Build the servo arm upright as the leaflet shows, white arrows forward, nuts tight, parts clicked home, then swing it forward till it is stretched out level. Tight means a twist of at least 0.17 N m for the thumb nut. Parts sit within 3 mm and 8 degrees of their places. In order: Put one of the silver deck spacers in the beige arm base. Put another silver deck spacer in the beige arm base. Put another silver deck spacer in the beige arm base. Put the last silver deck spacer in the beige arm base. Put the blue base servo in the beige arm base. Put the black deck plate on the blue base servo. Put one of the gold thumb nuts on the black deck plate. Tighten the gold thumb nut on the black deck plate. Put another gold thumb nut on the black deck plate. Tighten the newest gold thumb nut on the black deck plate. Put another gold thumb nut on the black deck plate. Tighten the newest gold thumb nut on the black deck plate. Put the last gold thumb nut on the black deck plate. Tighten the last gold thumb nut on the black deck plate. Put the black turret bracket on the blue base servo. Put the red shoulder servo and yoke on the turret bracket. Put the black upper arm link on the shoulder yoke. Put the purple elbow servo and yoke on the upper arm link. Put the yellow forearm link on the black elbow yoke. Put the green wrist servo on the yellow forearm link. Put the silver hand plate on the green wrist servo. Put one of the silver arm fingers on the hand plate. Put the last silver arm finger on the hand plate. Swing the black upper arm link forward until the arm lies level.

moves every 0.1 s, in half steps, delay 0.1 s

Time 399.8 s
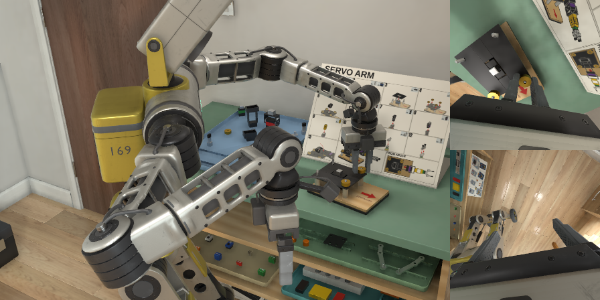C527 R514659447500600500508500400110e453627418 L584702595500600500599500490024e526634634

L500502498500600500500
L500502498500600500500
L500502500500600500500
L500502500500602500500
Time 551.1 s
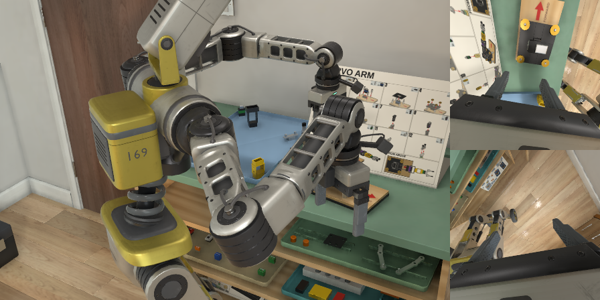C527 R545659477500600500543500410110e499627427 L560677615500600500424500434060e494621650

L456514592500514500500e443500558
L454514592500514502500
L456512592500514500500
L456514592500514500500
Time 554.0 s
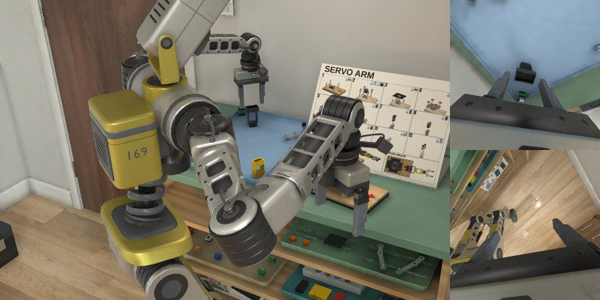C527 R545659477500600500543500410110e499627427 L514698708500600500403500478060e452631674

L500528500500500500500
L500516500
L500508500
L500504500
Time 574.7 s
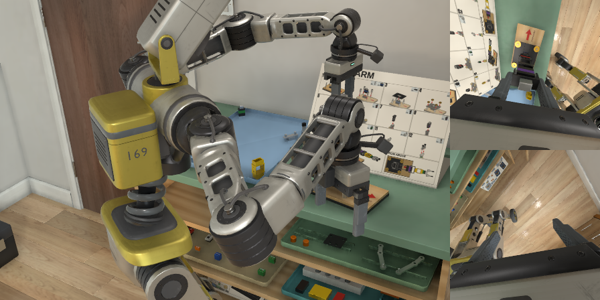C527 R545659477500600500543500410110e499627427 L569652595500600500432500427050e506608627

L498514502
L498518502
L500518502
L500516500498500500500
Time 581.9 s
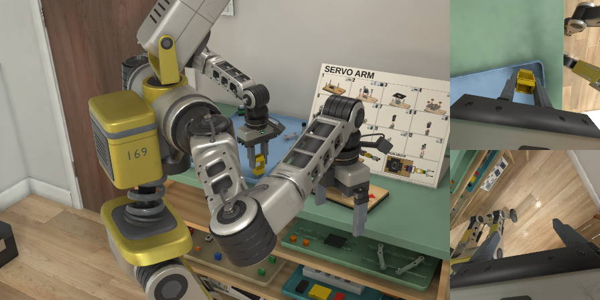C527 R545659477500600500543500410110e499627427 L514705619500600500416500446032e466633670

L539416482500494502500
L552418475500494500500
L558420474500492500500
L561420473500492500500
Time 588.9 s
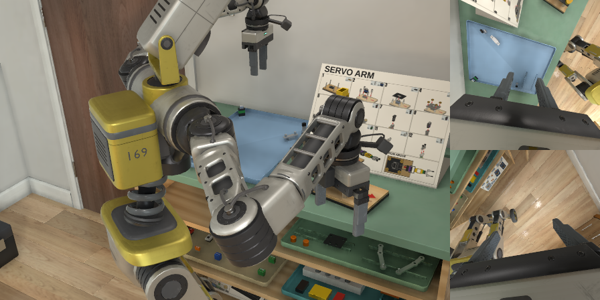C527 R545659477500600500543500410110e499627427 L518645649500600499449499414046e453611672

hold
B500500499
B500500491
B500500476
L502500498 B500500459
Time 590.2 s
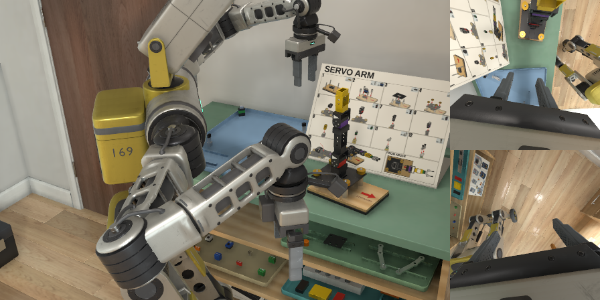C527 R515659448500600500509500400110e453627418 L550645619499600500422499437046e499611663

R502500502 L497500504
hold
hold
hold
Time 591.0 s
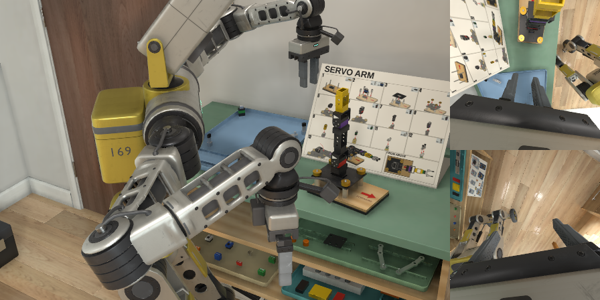C527 R514659447500600500507500400110e452627418 L549646621500600499423499436019e494613666

L469534572495480495500
L465538582495478493500
L463540583495478493500
L465540584495478495500
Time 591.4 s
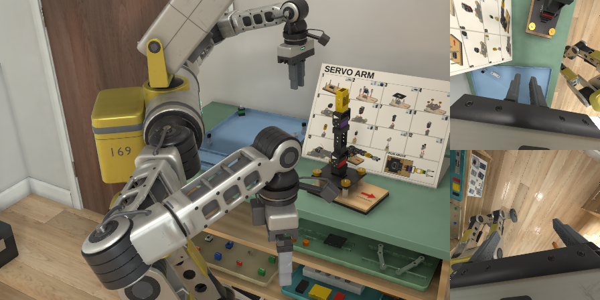C527 R514659447500600500507500400110e452627418 L543653635504600496433500426019e481618672

L465540584495478493500
L465540584495476493500
L463540585497476493500
L465540586497478493500
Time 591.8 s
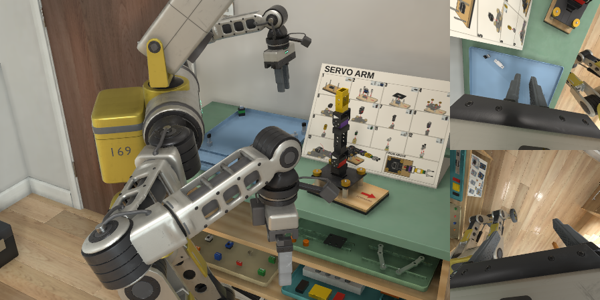C527 R514659447500600500507500400110e452627418 L534663656511599492449499414019e458625676

L465540584497478493500
L465540586497478491500e439514491
L465540586497478491500e443514489
L465540586499476492500e453514487
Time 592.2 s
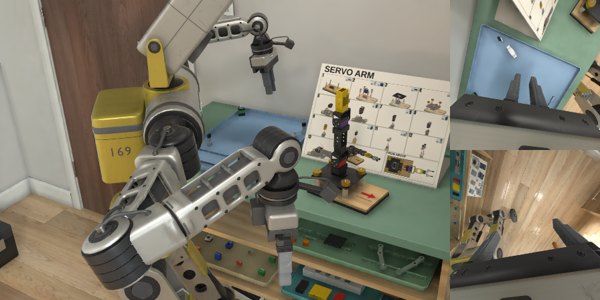C527 R514659447500600500507500400110e453628418 L526673675518598492464499407019e444628674

L465540586499476492500
L465540586499478492500
L463542585499478492500
L465540586499476492500
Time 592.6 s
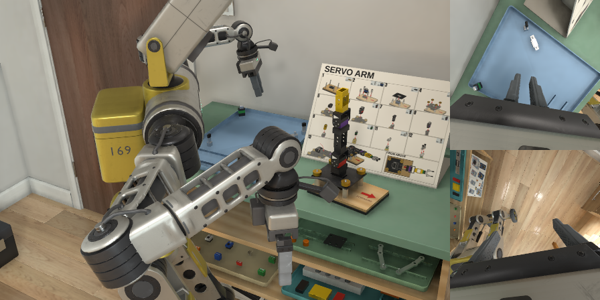C527 R514659447500600500507500400110e452627418 L518682694525597495481500402019e436629672

L465540586499476492500
L465538586501478492500e494510497
L463540587501478492500
L465538586501478492500
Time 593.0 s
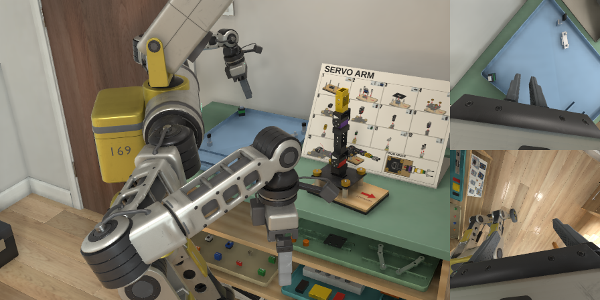C527 R514659447500600500507500400110e452627418 L511689711531595499497500400019e435630672

L468534578501480492500
L474530565501482494500
L483526546503486496500
L490522527503492496500
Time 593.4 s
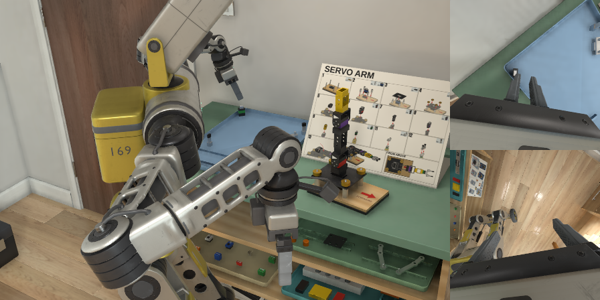C527 R514659447500600500507500400110e452627418 L503698730536593504514499401019e439631673

L496516514
L497512504
L500508500
L500506500
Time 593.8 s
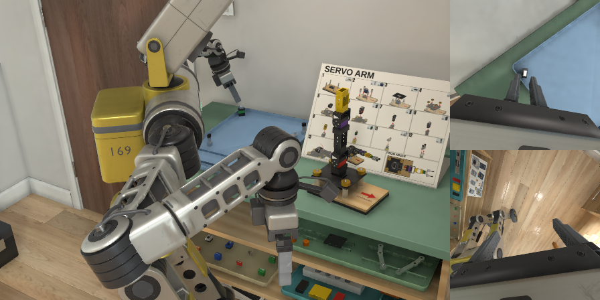C527 R514659447500600500507500400110e452627418 L502702732537593506516500401019e440631673

hold
hold
hold
L502498498500494500500
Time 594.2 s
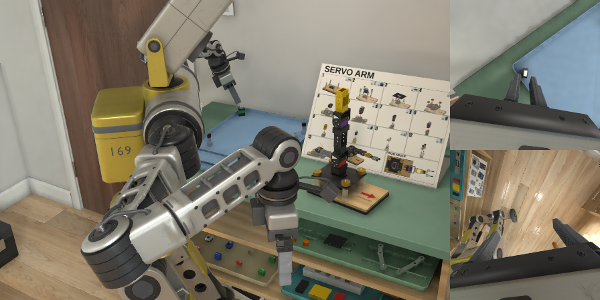C527 R514659447500600500507500400110e452627418 L502702732537593506516500401019e440631673

L502502498500490502500
L504514501500492502500e502506498
L510526501500494500500
L514532504
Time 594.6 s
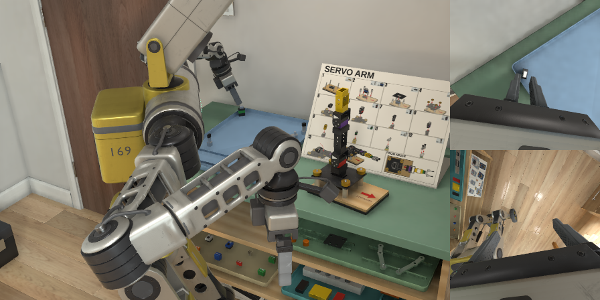C527 R514659447500600500507500400110e452627418 L504705732536593508522500402019e441632674

L514534504
L512526504
L506516503
L502508500e512488504
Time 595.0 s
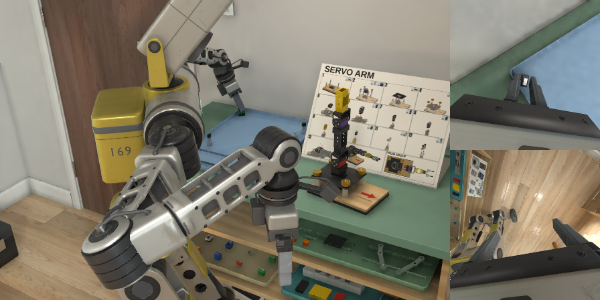C527 R514659447500600500507500400110e452627418 L506710733536593508522500402019e446632675

hold
L500502498
hold
L500500500500500500481
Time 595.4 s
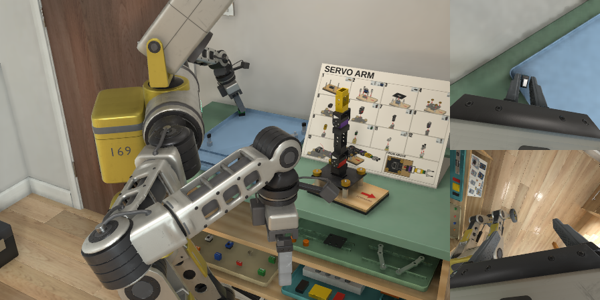C527 R514659447500600500507500400110e452627418 L506711733536593508522500402019e448630675

hold
hold
hold
L500492500
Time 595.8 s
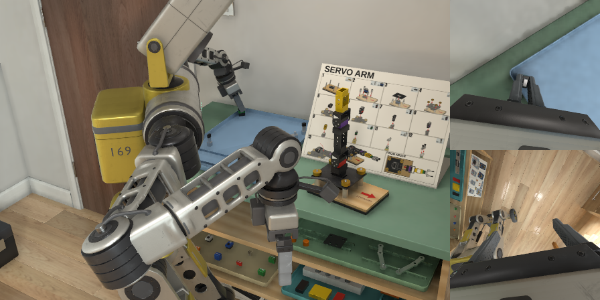C527 R514659447500600500507500400110e452627418 L506711733536593508522500402012e448630675

L500480500
L503460492500498500500
L509438479
L518430458498494500500
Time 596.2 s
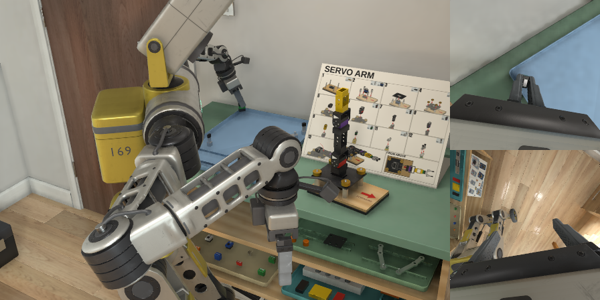C527 R514659447500600500507500400110e452627418 L507702731536593509523500403012e442629674

L530438438500492500500
L536448422500490500500e467496491
L539452417498490500500e475500492
L539454415498490500500e486496496
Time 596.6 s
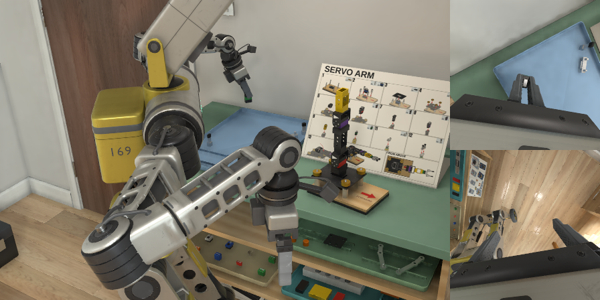C527 R514659447500600500507500400110e452627418 L513691717536593511529500404012e435628672

L539456415500490500500e496494499
L539454415500490500500e502498500
L539454417498488500500
L539454417498488500500
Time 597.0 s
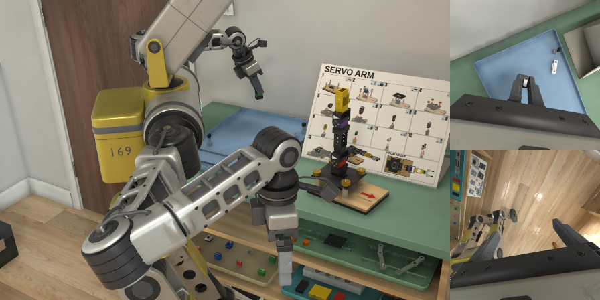C527 R514659447500600500507500400110e452627418 L523679696535593515538501407012e434627672

L539456415498490502500
L539456417498490502500
L539456417500490500500
L539454417500490500500
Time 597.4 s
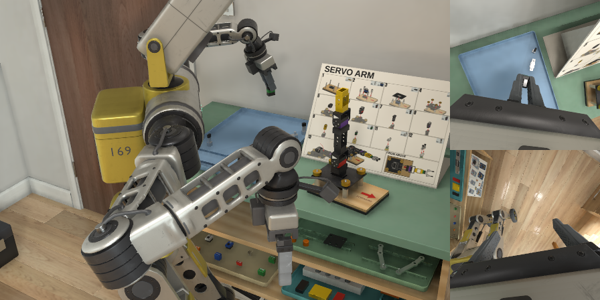C527 R514659447500600500507500400110e452627418 L532669678533593517545501411012e442626674

L539454415498490500500
L539454415498490500500
L539454417500488500500
L539454417500488500500
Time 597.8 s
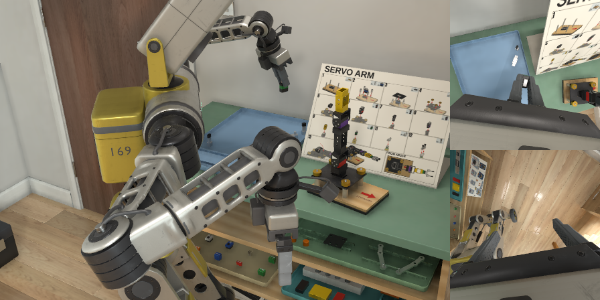C527 R514659447500600500507500400110e452627418 L539660661532593519551500414012e454625676

L539454417500490500500
L539454417500490500500e595474484
L539454417500490500500
L539454417500490500500
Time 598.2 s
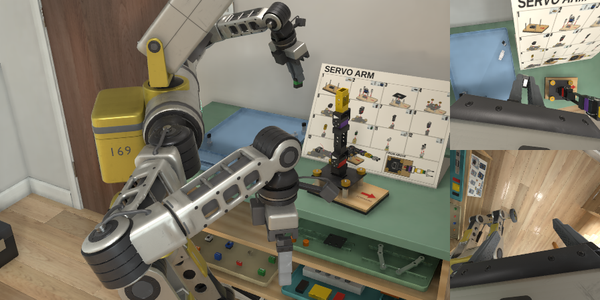C527 R514659447500600500507500400110e452627418 L549648640530593523559500419012e481619673

L539456415498490500500
L539454415498490500500e585448448
L539454415500490500500e569430444
L537454417500490500500e558422436
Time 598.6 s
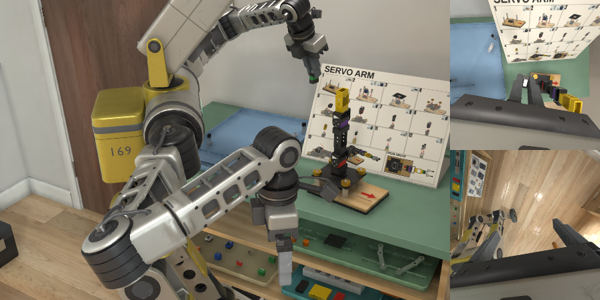C527 R514659447500600500507500400110e452627418 L558638621528593525566500424012e500608662

L537454417500490500500e547418428
L538458419500490500500e538420423
L536466420498490498500e536438422
L530480432498492498500e528456433
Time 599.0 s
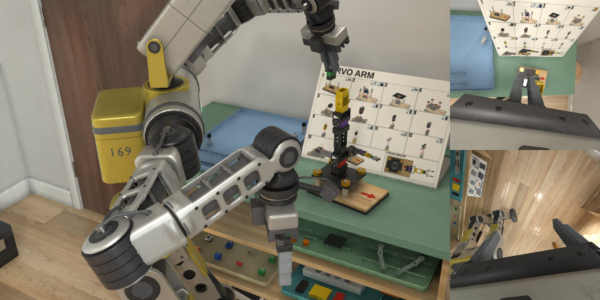C527 R514659447500600500507500400110e452627418 L566629603526593527572500430012e510592645

L523494453500494500500e520472450
L514502474
L506508489
L501510496
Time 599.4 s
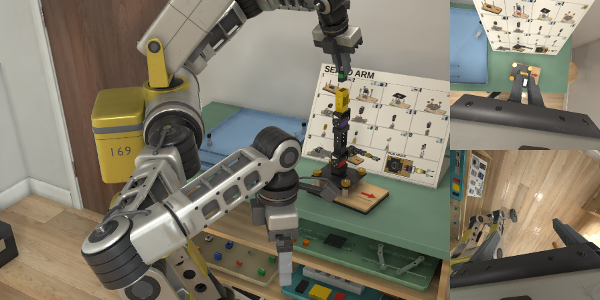C527 R514659447500600500507500400110e452627418 L570629596525593528574500432012e513588637

L500508500
hold
hold
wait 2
L498508500500500498500
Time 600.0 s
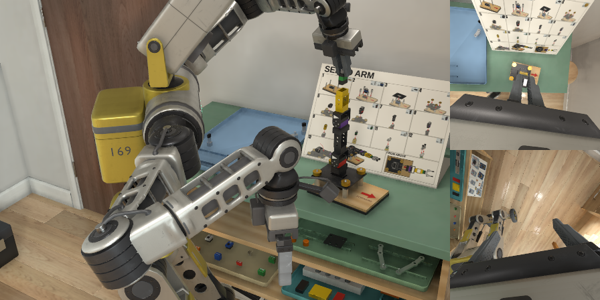C527 R514659447500600500507500400110e452627418 L570630596525593527573500432012e513589638

L498516500
L500520502
L500518502
L500516500
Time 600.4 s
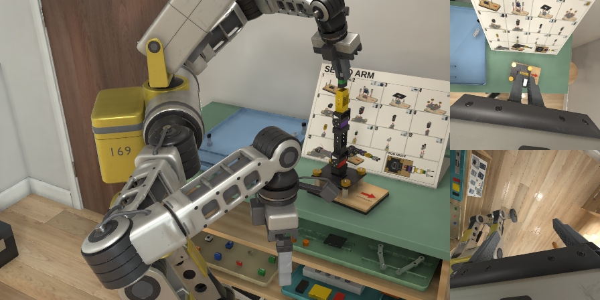C527 R514659447500600500507500400110e452627418 L570633596526593528573500432012e513590639

L500514500
L500514500
L500514500
L500514500
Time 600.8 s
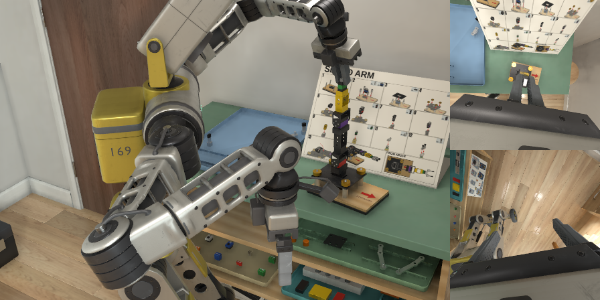C527 R514659447500600500507500400110e452627418 L570637596526593528573500432012e514592639

L500512500
hold
L500512500
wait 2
L500508500
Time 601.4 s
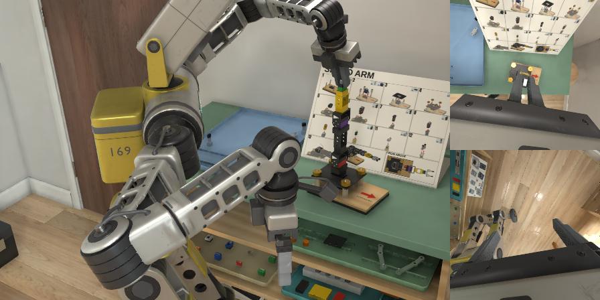C527 R514659447500600500507500400110e452627418 L570637596527592528573499432012e514592639

L500504500
L500500500
L500498500
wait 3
L498500498500500500515
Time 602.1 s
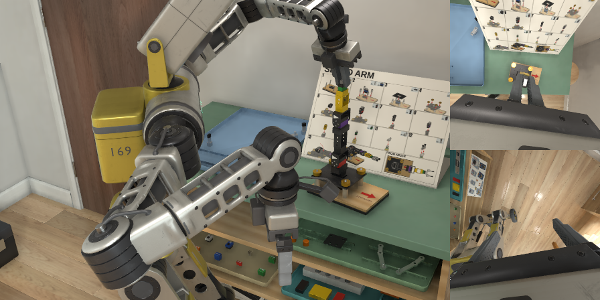C527 R514659447500600500507500400110e452627418 L570637596526592528573500432012e514592639

L498500498500500500514
hold
hold
L500498500
L500488500
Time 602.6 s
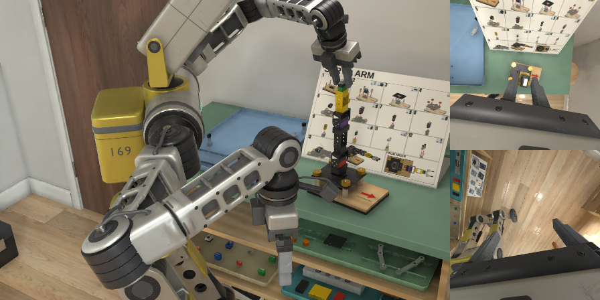C527 R514659447500600500507500400110e452627418 L570637596526592528573500432026e514592639

L500474502
L494462511500502500500
L484458524500504500500
L471480546502506498500
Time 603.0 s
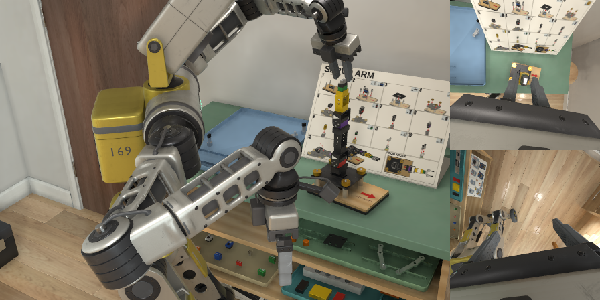C527 R514659447500600500507500400110e452627418 L569631597526592527573500431026e511589641

L460512563505508497508
L459542571503510496500
L461558569503510496500e445536571
L464568565504510499500
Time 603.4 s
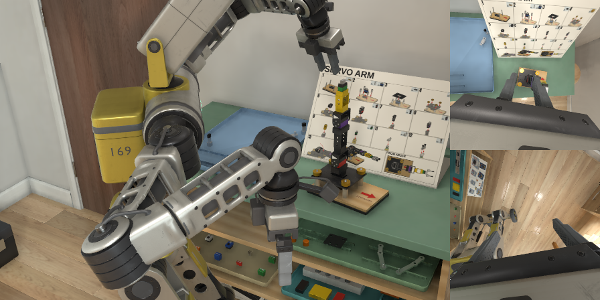C527 R514659447500600500507500400110e452627418 L560635611531591527568499427034e500595656

L466568564504510499500
L468570566502510498500
L468572566503510496500
L472572567503510496500
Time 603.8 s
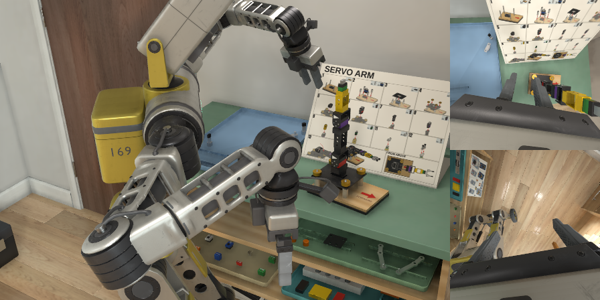C527 R514659447500600500507500400110e452627418 L553650626535590527562500421034e487607668

L474572567503510496500
L476572567503508496500
L478570567503508496500
L479570570502510498500
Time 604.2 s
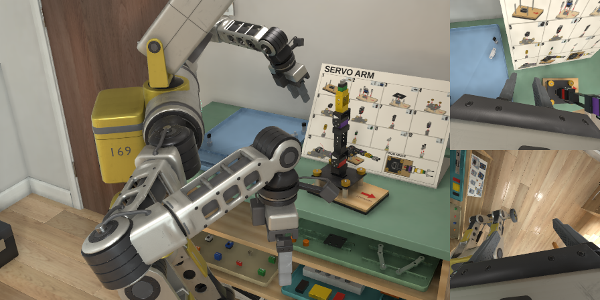C527 R514659447500600500507500400110e452627418 L547665639539588526557499418034e474618674

L481570570502510498500
L483570570503510496500
L485570571503510494500
L487570571503508496500
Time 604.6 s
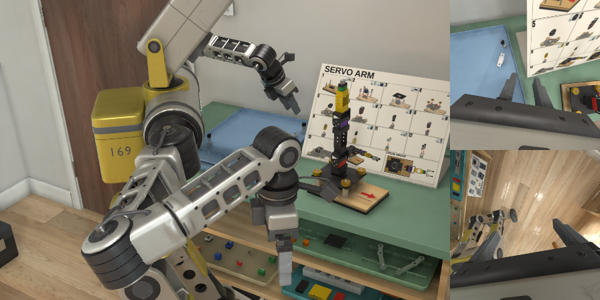C527 R514659447500600500507500400110e452627418 L543683656543587524549500413034e454628676

L489570571503508496500
L490566567501510496500
L491558561501508496500
L495546544501504496500
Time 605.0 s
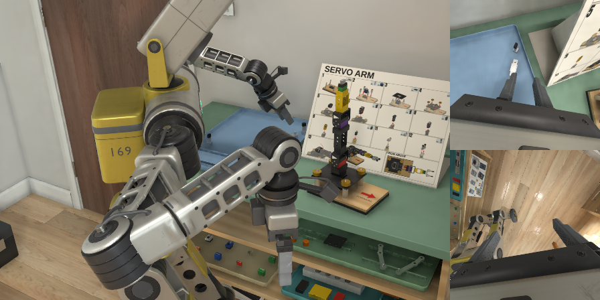C527 R514659447500600500507500400110e452627418 L540698672547585522543500410034e447630675

L498534524500504498500
L499522510
L499514504
L500508500
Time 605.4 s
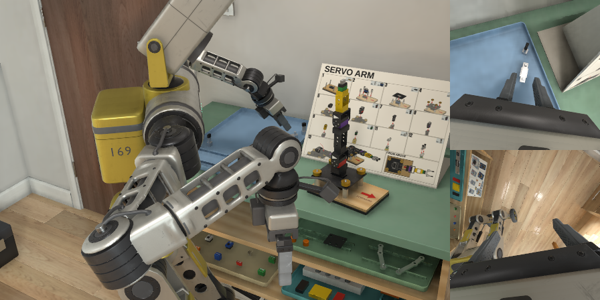C527 R514659447500600500507500400110e452627418 L540704677549585521541499409034e447630675

hold
hold
L500500500
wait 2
L504506503502498500500
